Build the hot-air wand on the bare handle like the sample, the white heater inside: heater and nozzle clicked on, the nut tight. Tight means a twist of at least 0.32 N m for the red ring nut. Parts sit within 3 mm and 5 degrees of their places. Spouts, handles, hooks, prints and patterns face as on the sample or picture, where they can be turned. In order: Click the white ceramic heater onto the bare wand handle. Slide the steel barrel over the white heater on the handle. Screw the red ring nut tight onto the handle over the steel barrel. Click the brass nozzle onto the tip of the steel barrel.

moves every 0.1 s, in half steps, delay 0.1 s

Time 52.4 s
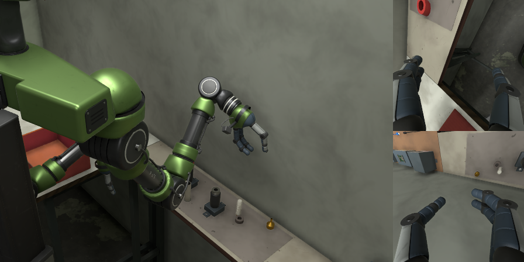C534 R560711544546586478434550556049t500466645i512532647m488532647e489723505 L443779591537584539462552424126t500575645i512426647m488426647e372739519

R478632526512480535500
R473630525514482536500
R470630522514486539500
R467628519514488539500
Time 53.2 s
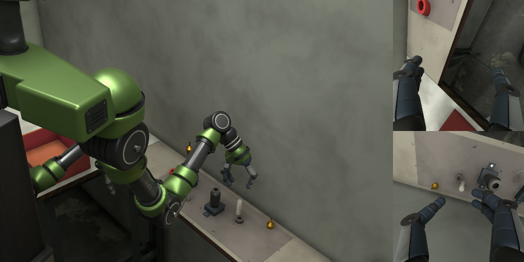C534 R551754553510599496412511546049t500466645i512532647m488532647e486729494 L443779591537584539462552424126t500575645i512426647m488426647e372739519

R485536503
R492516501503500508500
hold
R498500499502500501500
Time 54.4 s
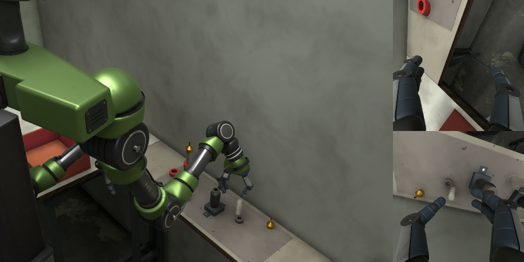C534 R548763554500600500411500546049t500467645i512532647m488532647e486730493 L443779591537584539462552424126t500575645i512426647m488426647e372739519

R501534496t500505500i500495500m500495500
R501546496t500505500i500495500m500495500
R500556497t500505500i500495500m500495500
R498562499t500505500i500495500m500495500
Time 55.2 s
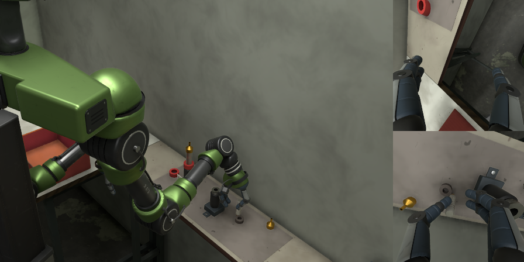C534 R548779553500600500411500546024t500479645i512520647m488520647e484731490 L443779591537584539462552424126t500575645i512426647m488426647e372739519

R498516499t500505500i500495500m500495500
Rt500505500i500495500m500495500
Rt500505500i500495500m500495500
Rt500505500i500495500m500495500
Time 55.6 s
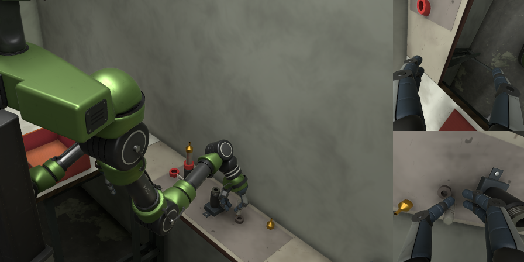C534 R548782554500600500411500546013t500485645i512515647m488515647e484731490 L443779591537584539462552424126t500575645i512426647m488426647e372739519

Rt500505500i500495500m500495500
Rt500505500i500495500m500495500
Rt500505500i500495500m500495500
Rt500505500i500495500m500495500
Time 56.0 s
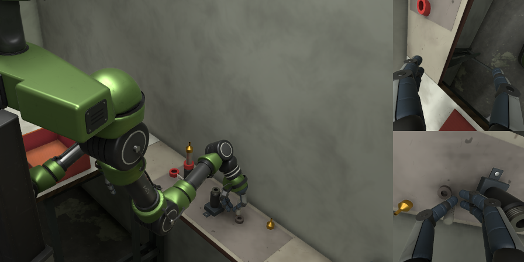C534 R548782553500600500411500546001t500491645i512509647m488509647e484731490 L443779591537584539462552424126t500575645i512426647m488426647e372739519

Rt500504498i500496498m500496498
Rt500513493i500489495m500489495
Rt500523486i500481490m500481490
Rt500524484i500480489m500480489
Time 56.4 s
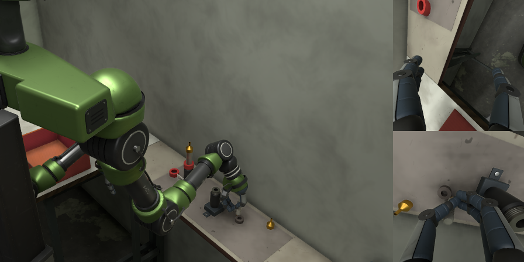C534 R548782553500600500411500546000t500497643i512504645m488504645e484731490 L443779591537584539462552424126t500575645i512426647m488426647e372739519

Rt500517490i500486493m500486493
Rt500509495i500492496m500492496
Rt500502499i500498499m500498499
Rt500496502i500502501m500503501
Rt500496501i500503501
Rt500490502i500508502m500508502
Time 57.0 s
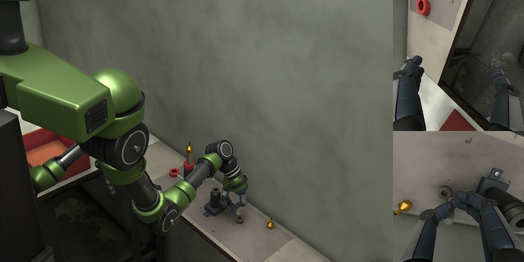C534 R548782553500600500411500546000t500497643i512504645m488504645e484731490 L443779591537584539462552424126t500575645i512426647m488426647e372739519

Rt500479502i500519502m500519502
Rt500474502i500524501m500524501
Rt500479501i500521500m500521500
Rm500512500
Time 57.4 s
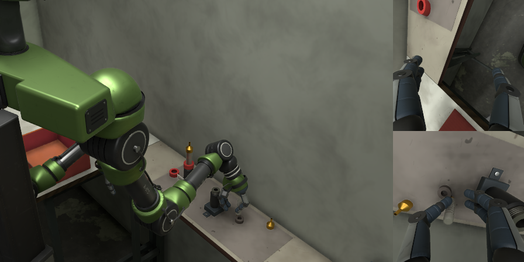C534 R548782553500600500411500546029t500475645i512522647m488521647e484731490 L443779591537584539462552424126t500575645i512426647m488426647e372739519

Rt500496500i500505500m500510500
Rm500509500
R496498502
R506496505
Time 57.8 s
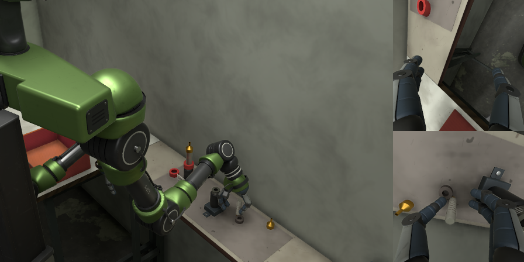C534 R549782553499600500411499546043t500468646i512531647m488527647e484731490 L443779591537584539462552424126t500575645i512426647m488426647e372739519

R519496511500500497500m500508499
R529496515
R532498515m500500499
R525498511m500497501
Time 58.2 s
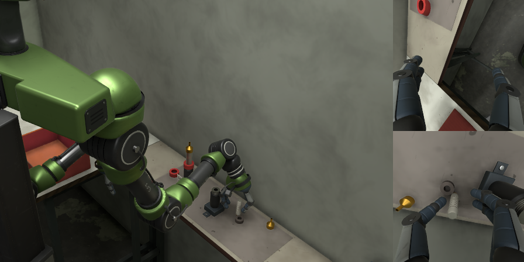C534 R552782555500600500411500546047t500468646i512531647m488534646e486730492 L443779591537584539462552424126t500575645i512426647m488426647e372739519

Rm500496501
hold
hold
hold
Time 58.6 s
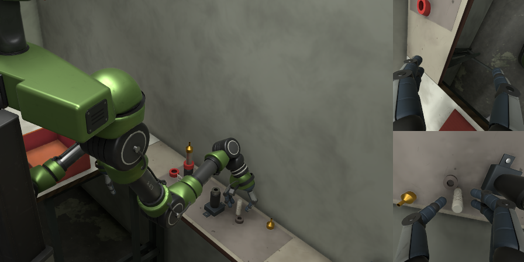C534 R555782556500600500411500546045t500468646i512531647m488531647e488729494 L443779591537584539462552424126t500575645i512426647m488426647e372739519

R497498497500498500500t500504500i500495500m500496500
R500500497t500505500i500494500m500495500
Rt500505500i500494500m500495500
R500500497500500500500t500505500i500494500m500495500
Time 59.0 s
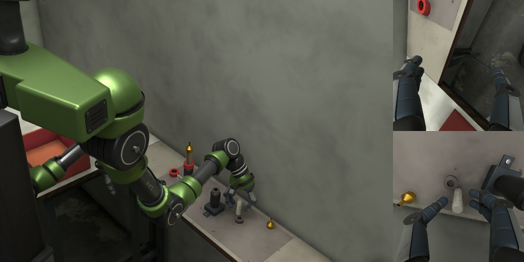C534 R555782556500600500411500545038t500472646i512526647m488527647e488729494 L443779591537584539462552424126t500575645i512426647m488426647e372739519

R498498499t500505500i500494500m500495500
Rt500505500i500494500m500495500
Rt500505500i500494499m500495500
Rt500505500i500494499m500495500
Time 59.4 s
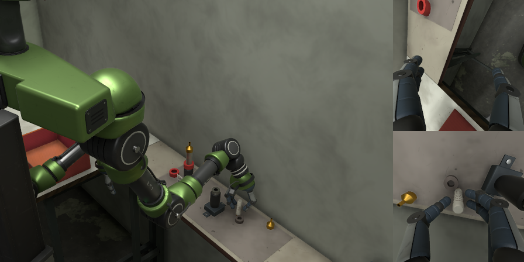C534 R555782556500600500411500546026t500478645i512520647m488521647e488729494 L443779591537584539462552424126t500575645i512426647m488426647e372739519

R498498499500502500500t500505500i500494500m500495500
Rt500505500i500495500m500495500
Rt500505500i500495500m500495500
Rt500505500i500495500m500495500
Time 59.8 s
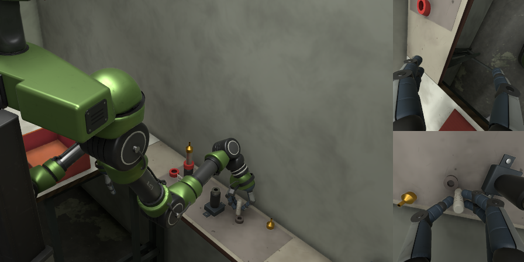C534 R555782556500600500411500546014t500483646i512514647m488516647e488729494 L443779591537584539462552424126t500575645i512426647m488426647e372739519

Rt500500499i500499500m500495500
Rt500499500m500495500
Rm500495500
R498498499500498500500m500494500
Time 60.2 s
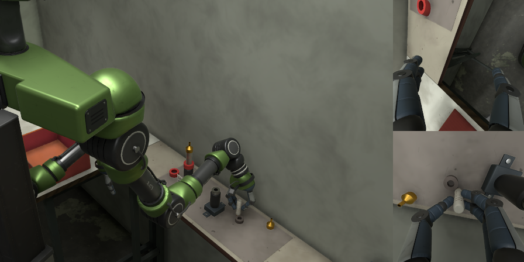C534 R555782556500600500411500546011t500483646i512513647m488510647e488729494 L443779591537584539462552424126t500575645i512426647m488426647e372739519

R498490499t500501499i500498499m500497499
R498476499t500513495i500490496m500492496
R496450499502496501500t500522489i500482492m500485492
R489424501502492501500t500522489i500481491m500485492
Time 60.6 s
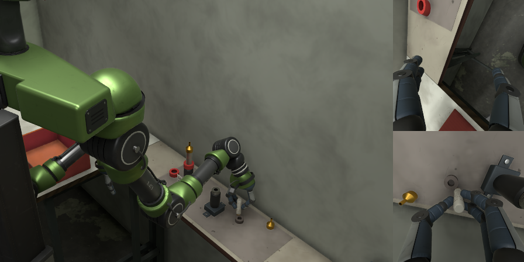C534 R555780556500600500411500546006t500486645i512512647m488505645e488729494 L443779591537584539462552424126t500575645i512426647m488426647e372739519

R478402504502488504500i500479490m500490494
R460392510503484505500t500517492i500476489m500497499
R443392517502482507500i500475488m500500501
R426402521502480507500t500517491i500473486m500493496
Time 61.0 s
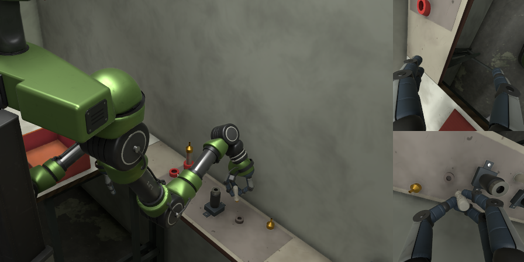C534 R551765557498600501408498539000t500490642i512514647m488497641e488729494 L443779591537584539462552424126t500575645i512426647m488426647e372739519

R422422522502482507500t500520490i500471485m500490494
R424450521502484507500t500522488i500469483m500489493
R437476517500488506500
R453494512t500517492i500473486m500493496
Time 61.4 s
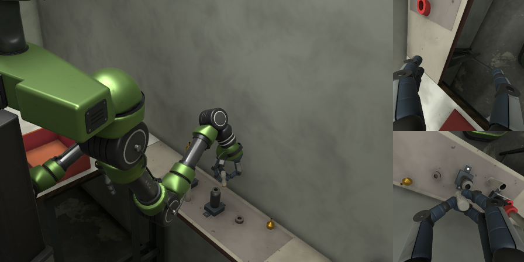C534 R538753561494600502405494530000t500491642i512514647m488496641e485729496 L443779591537584539462552424126t500575645i512426647m488426647e372739519

R468504509500496503500t500513494i500475488m500496498
R480508504
R487506502502498501500t500513494
hold
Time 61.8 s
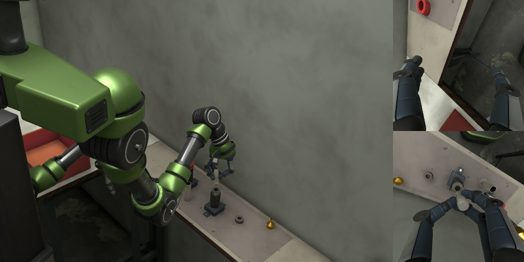C534 R533753563493600502404493527000t500490643i512514647m488496641e483729496 L443779591537584539462552424126t500575645i512426647m488426647e372739519

hold
hold
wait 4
R501500498495500503500t500513495i500474487
R504500498488500505500
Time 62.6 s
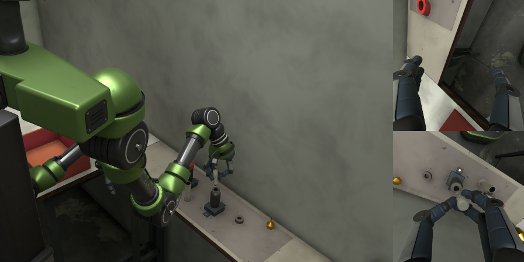C534 R533754563493600502404492527000t500490643i512514647m488496641e483729496 L443779591537584539462552424126t500575645i512426647m488426647e372739519

R506498500479500509500
R507498501475500510500
R506498500477500512500
R504498498481500510500
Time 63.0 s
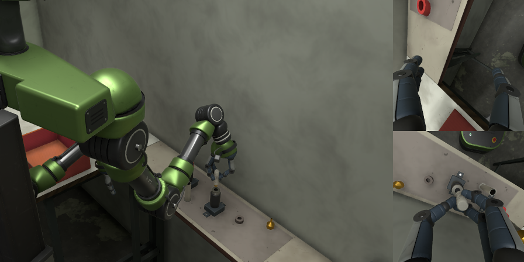C534 R534754563488599491404491528000t500490643i512514647m488496641e485727500 L443779591537584539462552424126t500575645i512426647m488426647e372739519

hold
hold
R500498497
Rt500512495i500474486
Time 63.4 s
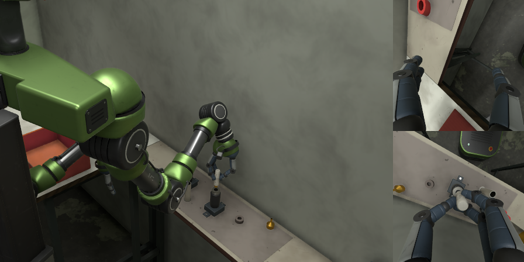C534 R534754563484598484405489528000t500490643i512514647m488496641e487724504 L443779591537584539462552424126t500575645i512426647m488426647e372739519

hold
hold
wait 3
R498500499498500499500
R497506500498500496500
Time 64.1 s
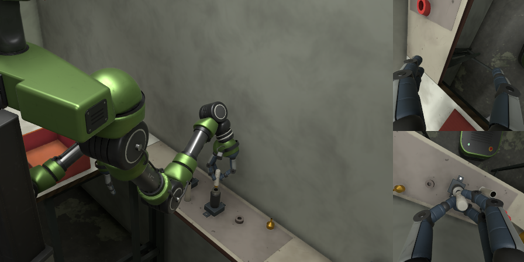C534 R534754563484598484405489528000t500490643i512513647m488496641e487724504 L443779591537584539462552424126t500575645i512426647m488426647e372739519

R497510500
R497516500498500496500i500473485
R498516499
R498516499
